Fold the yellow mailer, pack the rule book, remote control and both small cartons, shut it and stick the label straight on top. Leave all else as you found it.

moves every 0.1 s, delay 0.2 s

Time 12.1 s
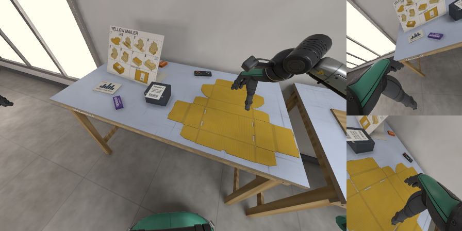C548 R563576345500600499492501600096t515488623i521606624m504606625r487607622l472604602e620550259 L366571314501600500507500400096t515512623i521394624m504394625r487393622l472396602e382571223 E496540

hold
Lt507496501i500497499m500499500
Lt537474501i501491496m500491499r500496499
Lt557443487i503475486m500478495r499487495l497496497
Lt548419466i505470479m500462483r497472485l494491493
Lt508415454i504473478m500466480r496470480l490484486
Lt485442465m501480484l491484485
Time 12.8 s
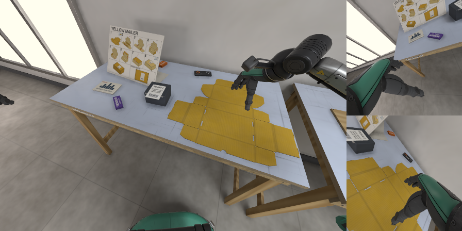C548 R563576345500600499492501600096t515488623i521606624m504606625r487607622l472604602e620550259 L366571314501600500507500400088t554486623i522384620m504382624r487387620l471395602e382571223 E496540

Lt480471482m501492492r498491491l494490489
Lt490490493r499496495
Lt493495497i501497496l499497497
Rt507504501i500503499m500501500
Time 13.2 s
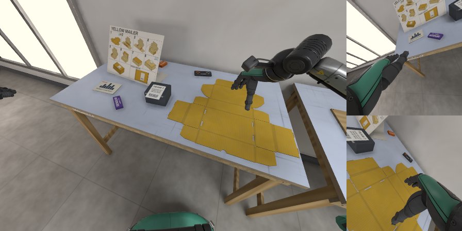C548 R563576345500600499492501600096t515488623i521606624m504606625r487607622l472604602e620550259 L366571314501600500507500400032t563401577i526359600m505348603r483358600l461379588e382571223 E496540

Rt537527501i501509496m500509499r500504499 Lt497499500
Rt557557487i503525486m500522495r499513495l497504497
Rt548581466i505530479m500538483r497528485l494509493
Rt508585454i504527478m500534480r496530480l490516486
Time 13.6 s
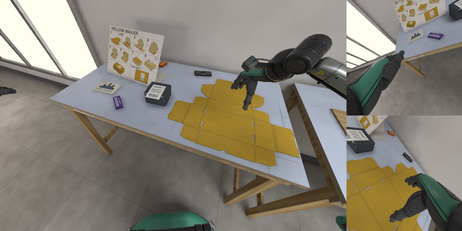C548 R563576345500600499492501600096t529496625i521609623m504609625r487608621l472604602e620550259 L366571314501600500507500400028t556396574i527359600m505347602r483355597l460377585e382571223 E496540

Rt485558465m501520484r496520485l491516485
Rt479528484i501505495m501508492r498509492l495507493
Rt488508497i501502498m500501499l498502497
Rt495497506i502493507m500476517r501488510l499498501
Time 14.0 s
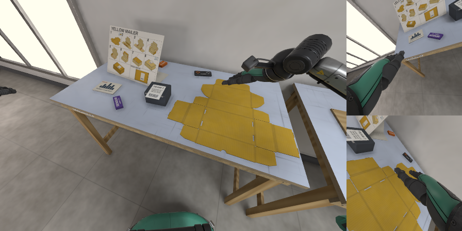C548 R563576345500600499492501600037t570593580i526640602m504650605r483641602l463618592e620550259 L366571314501600500507500400028t556397574i527359600m505347602r483355597l460377585e382571223 E496540

Rt491489513i502482514m500418518r503439521l502474513
Rt484483515i502476517m501394477r506402492l511434505
Rt478485510i502486509m501424440r506416448l516424470
Rt485488505i501489505r503461440l511453450
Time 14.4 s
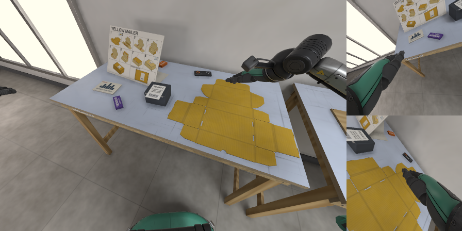C548 R563576345500600499492501600013t555596584i528632609m504616624r484620616l462611597e620550259 L366571314501600500507500400029t556397574i527359600m505347602r483355597l460377585e382571223 E496540

Rt492494502i500492504r501495466l507488464
Rt498497500m500501495
Rt499498501i497497502l501501495
Ri495517490
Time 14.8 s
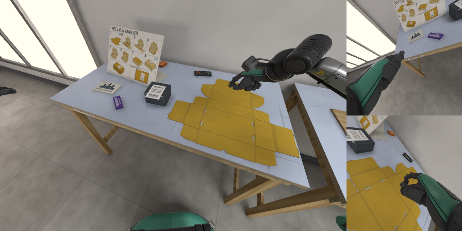C548 R563576345500600499492501600000t534580594i529613620m505540565r490537561l478536559e620550259 L366571314501600500507500400029t556397574i527359600m505347602r483355597l460377585e382571223 E496540

Ri496515492
Ri499514491
Ri501512490
Ri501512490
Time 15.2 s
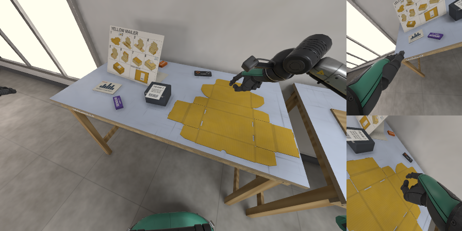C548 R563576345500600499492501600000t533578595i525624615m505540564r490537559l478537554e620550259 L366571314501600500507500400029t556397574i527359600m505347602r483355597l460377585e382571223 E496540

Ri501512489
Ri501509491
Ri501505494
hold
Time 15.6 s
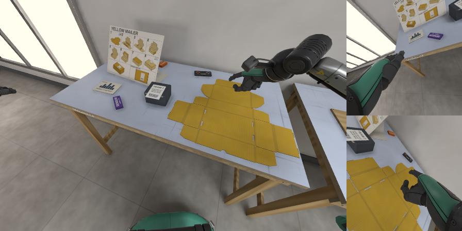C548 R563576345500600499492501600000t533578595i526638603m505540564r490537559l478537554e620550259 L366571314501600500507500400029t556397574i527359600m505347602r483355597l460377585e382571223 E496540

hold
B500499499
B499492492
B497480481
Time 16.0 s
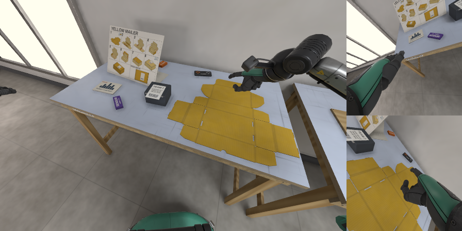C548 R563576345500600499492501600000t533578595i527643597m505540564r490537559l478537554e620550259 L366571314501600500507500400029t556397574i527359600m505347602r483355597l460377585e382571223 E496540

B495467469
B494457460
B493452455
B493452454
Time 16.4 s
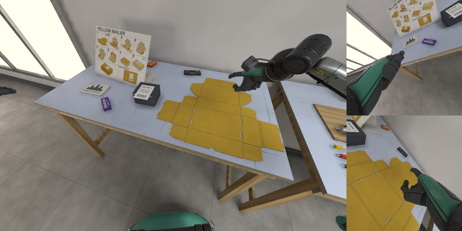C548 R563576345501600499492501600000t533578595i527643597m505540564r490537559l478537554e619550261 L366572314502600500507500400029t556397574i527359600m505347602r483355597l460377585e381571221 E496540

B493456458
B495464466
B497476477
R497499500 B499489489
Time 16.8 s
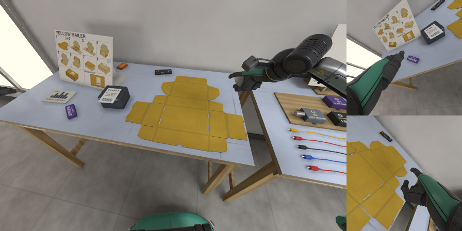C548 R563576345500600499492501600000t533578595i527643597m505540564r490537559l478537554e617550261 L366571314501600500507500400029t556397574i527359600m505347602r483355597l460377585e380571222 E496540

hold
hold
hold
hold
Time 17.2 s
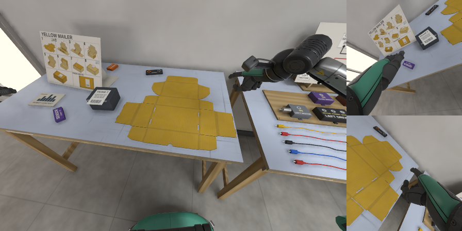C548 R563576345500600499492501600000t533578595i527643597m505540564r490537559l478537554e621550259 L366572314501600500507500400029t556397574i527359600m505347602r483355597l460377585e382571223 E496540

hold
hold
hold
R499498500 L499500500
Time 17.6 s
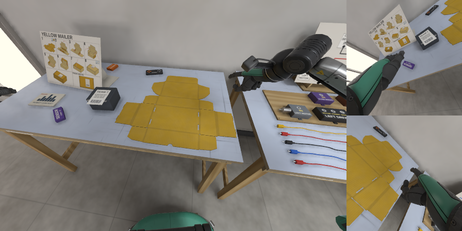C548 R563576345500600499492501600000t533578595i527643597m505540564r490537559l478537554e620550259 L366571314501600500507500400029t556397574i527359600m505347602r483355597l460377585e382571223 E496540

R500493499e501492499 L500493499e501496501
R501485499e501482497 L501484499e502488501
R501476499501500500500e500474497 L500476499501500500500e502480501
R500473499e499473498 L500474499e501476500
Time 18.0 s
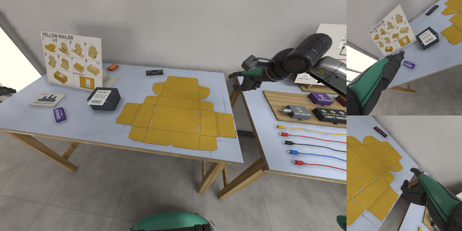C547 R563576345500600499492501600000t533578595i527643597m505540564r490537559l478537554e621550260 L366571314501600500507500400029t556397574i527359600m505347602r483355597l460377585e382572224 E496540

R499474500e498475499 L500475499e500476501
R500478501e498477499 L500478500e501477501
R500486501e499478497 L500486501499500500500e503481499
R500495501499500500500e500485497 Le503489499
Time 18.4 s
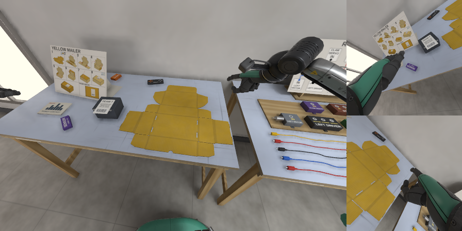C545 R562575349500600500492500600000t533578595i527643597m505540564r490537559l478537554e620550263 L366571318501600501507501400029t556397574i527359600m505347602r483355597l460377585e382573229 E496540

hold
hold
R500499500
hold
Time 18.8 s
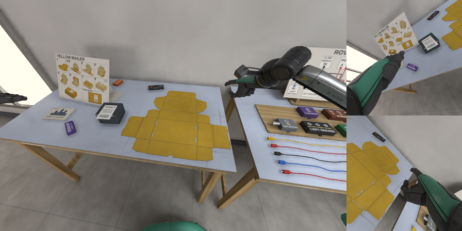C544 R562579351500600499492501600000t533578595i527643597m505540564r490537559l478537554e619550265 L366574321501600500507500400029t556397574i527358600m505347602r483355597l460377585e383574230 E496540

E500501
E499513
L500499500 E496531
E495543
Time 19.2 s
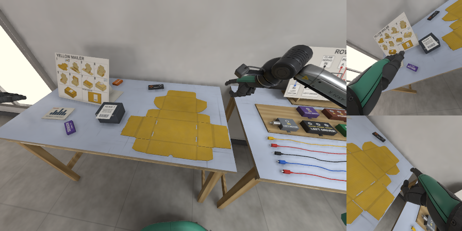C544 R562578351500600499492501600000t533578595i527643597m505540564r490537559l478537554e619550265 L366574320501600500507500400029t556397574i527358600m505347602r483355597l460377585e383573230 E496540

E496537
hold
hold
Li500499499
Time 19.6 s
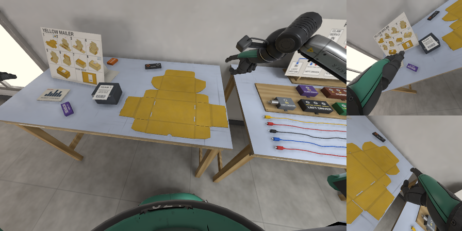C553 R560576354500600499490501600000t533578595i527643597m505540564r490537559l478537554e619547269 L364571320501600500508500400029t556397574i527358599m505347602r483355597l460377585e383571230 E495549

hold
Li500498497
Li500499498
hold
R499500500 Li500500499
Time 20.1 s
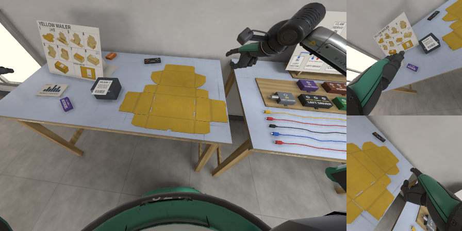C554 R560575355500600499490501600000t533578595i527643597m505540564r490537559l478537554e619547269 L364571320501600500509500400029t556397574i527358599m505347602r483355597l460377585e383570230 E495550

R497501499499500502500
R494502497498500505500 Li500499499
R490504495496500508500 Li501496495
R486505493495500510500
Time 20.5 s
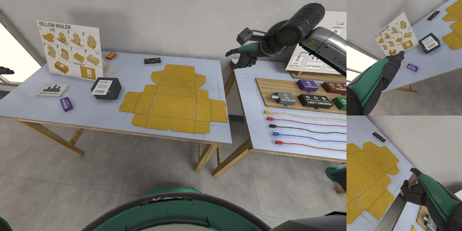C554 R559575354499600499490501600000t533578595i527643597m505540564r490537559l478537554e619547269 L364571320501600500509500400028t556397574i526361602m505347602r483355597l460377585e383570230 E495550

R482505492493501513500 Li500497496
R479505490492501516500e500500499
R476504488490501518500e501500498 Li500497496
R474502487488503521500e501500498
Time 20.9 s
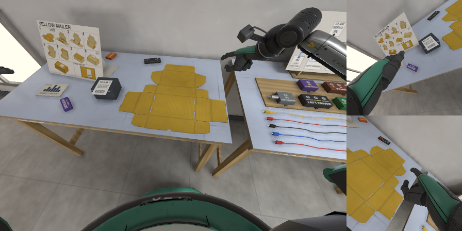C554 R553577352485599491490507599000t533578595i527643597m505540564r490537559l478537554e618548269 L364571320501600500509500400028t556397574i527359601m505347602r483355597l460377585e383570230 E495550

R471499486486504524500e500502499
R470495486484505526500e500503499
R469491486482506528500e500503499
R470486487480507529500e500503498
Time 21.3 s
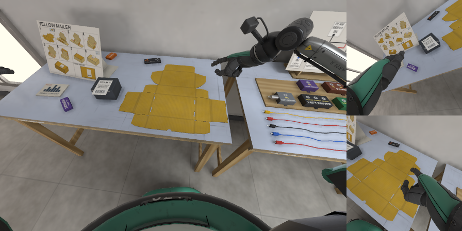C554 R541578346457587477490521597000t533578595i527643597m505540564r490537559l478537554e619548269 L364571320501600500509500400028t556397574i526359601m505347602r483355597l460377585e383570230 E495550

R472481489478509531500e500504497
R474475492476510533500e500504497
R478472497474512534500e500504497
R484468504471513534500e500504497
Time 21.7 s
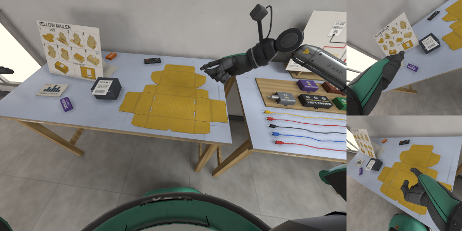C554 R527571340424553463486543589000t533578595i527643597m505540564r490537559l478537554e619549268 L364571320501600500509500400028t556397574i526359601m505347602r483355597l460377585e383570230 E495550

R491467510469514535500e500505497
R498467516467515535500e500505497
R505469523464517535500e500505497
R513471532461518537500e500505497
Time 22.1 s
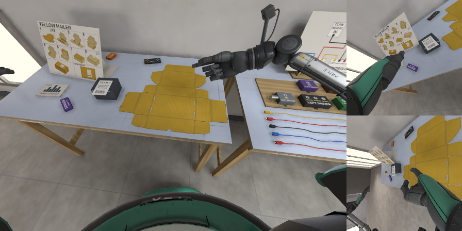C554 R519556341405496469474567570000t533578595i527643597m505540564r490537559l478537554e618551267 L364571320501600500509500400028t556397574i526359601m505347602r483355597l460377585e383570230 E495550

R522475543454521541500e499507497
R532481553447524544500
R538491556444524545500
R540503551446522545500
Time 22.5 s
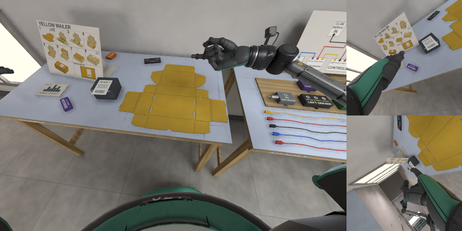C554 R525542356420441513449578536000t533578595i527643597m505540564r490537559l478537554e618553266 L364571320501600500509500400028t556397574i526359600m505347602r483355597l460377585e383570230 E495550

R538512542448520545500
R536521534451519546500
R534527526454518546500
R531534518456517546500e495512498
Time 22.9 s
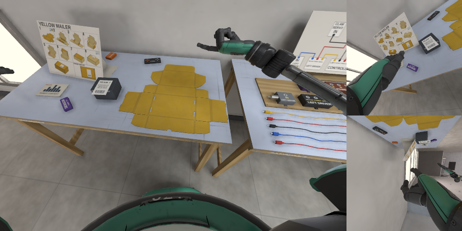C554 R543542380475446580412548505000t533578595i527643597m505540564r490537559l478537554e617556266 L364571320501600500509500400028t556397574i526359600m505347602r483355597l460377585e383570230 E495550

R526536510458517546500e496509499
R522537504460518545500e496509499
R517540498462519544500e496509499
R513539494465519542500e496508499
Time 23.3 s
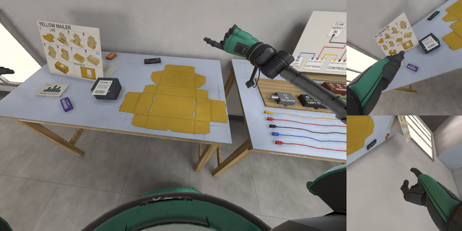C554 R557558389516506599402489516000t533578595i527643597m505540564r490537559l478537554e616560265 L364571320501600500509500400028t556397574i526359600m505347602r483355597l460377585e383570230 E495550

R510542489466520540500e496509499
R511546486465522537500e495510499
R513552484464522530500e494511500
R516556483466520521500e492511501
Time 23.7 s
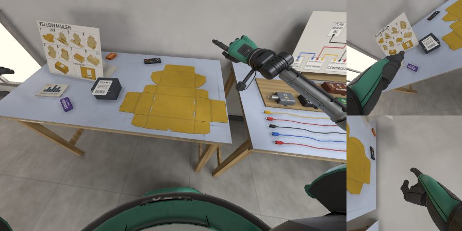C554 R563577386517565574430455556000t533578595i527643597m505540564r490537559l478537554e614563265 L364571320501600500509500400028t556397574i526359600m505347602r483355597l460377585e383570230 E495550

R519560481468515512500e491513502
R520559479471509505500e491513502
R517554479476503501500e491512502
R513543481480500500500e492509502
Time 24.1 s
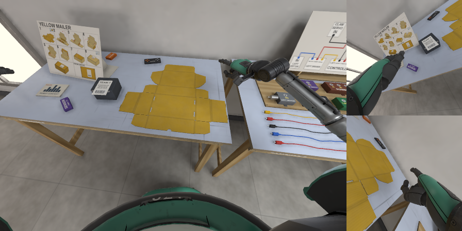C554 R569602377505595530464474590000t533578595i527643597m505540564r490537559l478537554e611568265 L364571320501600500509500400028t556397574i526359600m505347602r483355597l460377585e383570230 E495550

R509534482484499500500e493507502
R506527484487498500500e494506501
R504519488491498501500e496505501
R502511493494499501500
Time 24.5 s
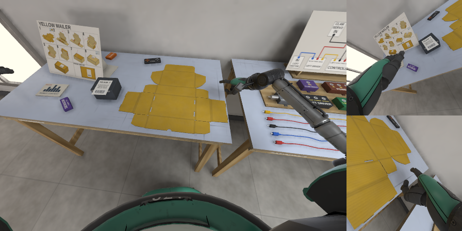C554 R575621368504600499466502594000t533578595i527643597m505540564r490537559l478537554e608572265 L364571320501600500509500400028t556397574i526359600m505347602r483355597l460377585e383570230 E495550

R501505496
R500501499
hold
hold
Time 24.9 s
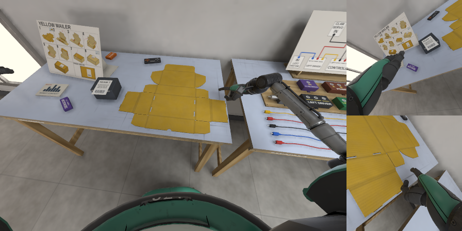C554 R576627364503599490465511593000t533578595i527643597m505540564r490537559l478537554e607574266 L364571320501600500509500400028t556397574i526359600m505347602r483355597l460377585e383570230 E495550

L519514515499504500500
L538529529498508501500
L547536537498510501500
L548535537498510500500
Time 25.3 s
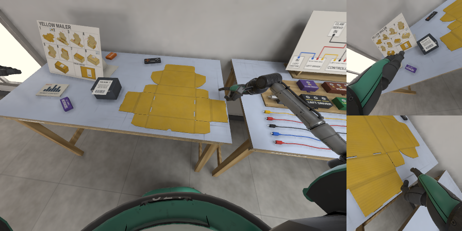C554 R576627364504599490465511593000t533578595i527643597m505540564r490537559l478537554e607574266 L369574324501600499505499400028t556397574i526359600m505347602r483355597l460377585e383570231 E495550

L548536536499510500500
L547536536499509500500
L547536536499509500500e520514530
L548535537499510500500e524514533
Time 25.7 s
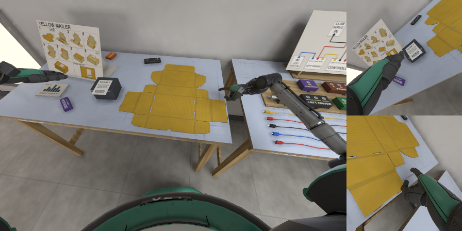C554 R576627364504599490465511593000t533578595i527643597m505540564r490537559l478537554e607574266 L388589339499600496491496401028t556397574i526359600m505347602r483355597l460377585e386573239 E495550

L549536537499510500500
L548536537499510501500
R500500500500500499500 L548536536499510501500
L548536536499510500500
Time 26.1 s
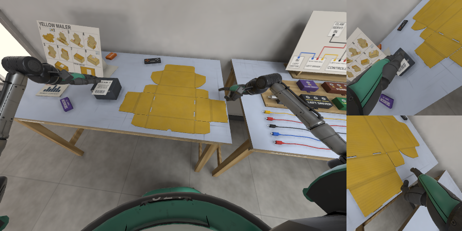C554 R576627364504599490465511593000t533578595i527643597m505540564r490537559l478537554e607574266 L408604354498600493477492403028t556397574i526359600m505347602r483355597l460377585e395578252 E495550

L548536536499510500500
R500501500 L546536535500509500500
R501511500 L537538528500507501500
R500522500 L525540518500505501500
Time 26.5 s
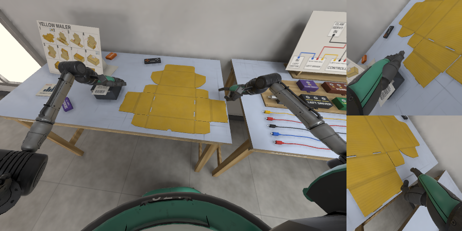C554 R576627364505599490465511593000t533578595i527643597m505540564r490537559l478537554e607574266 L427618369496599490463489408029t556397574i526359600m505347602r483355597l460377585e408580267 E495550

R500528499 L513537509
R500528500 L505532502
R500523500 L500524500
R500516500 L499517499
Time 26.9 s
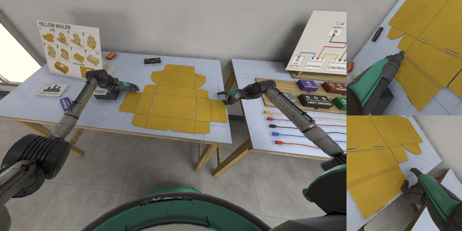C554 R576636364504599490465511593000t533578595i527643597m505540564r490537559l478537554e604576266 L436634376495599489458488410029t556397574i526359600m505347602r483355597l460377585e419578276 E495550

R500508499 L500509499
Ri500498502 Lm499501502
Ri500496505
Ri500494507 Li501498497m499503504
